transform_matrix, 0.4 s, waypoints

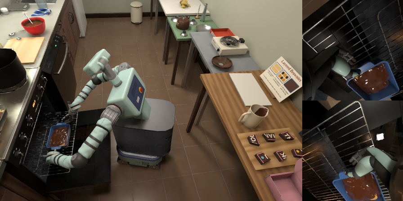R 680 78 499, 77 54 -34, -28 -19 -94, 26, tips 13 20 104, 18 59 105, 4 59 106. L 605 359 499, 50 -80 -34, 18 -29 94, 26, tips 13 -20 104, 18 -58 105, 3 -59 105. Base. Camera -157 895 1858, 7 -66 -75, -99 -15 4
right matrix: 0.572 -0.279 0.771 0.680 -0.820 -0.195 0.538 0.078 0.001 -0.940 -0.340 0.499; gripper: 0.026; thumb: 0.013 0.020 0.104; index: 0.018 0.059 0.105; middle: 0.004 0.059 0.106
left matrix: 0.848 0.180 0.499 0.605 0.531 -0.290 -0.796 0.359 0.001 0.940 -0.341 0.499; gripper: 0.026; thumb: 0.013 -0.020 0.104; index: 0.018 -0.058 0.105; middle: 0.003 -0.059 0.105
base: 0.000 0.000 0.000

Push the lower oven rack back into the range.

right matrix: 0.578 -0.294 0.761 0.663 -0.816 -0.209 0.539 0.030 0.001 -0.932 -0.361 0.556; gripper: 0.027; thumb: 0.013 0.020 0.105
left matrix: 0.783 0.127 0.608 0.563 0.621 -0.178 -0.763 0.362 0.011 0.976 -0.219 0.549; gripper: 0.019; thumb: 0.013 -0.023 0.104; index: 0.018 -0.054 0.105; middle: 0.003 -0.055 0.105
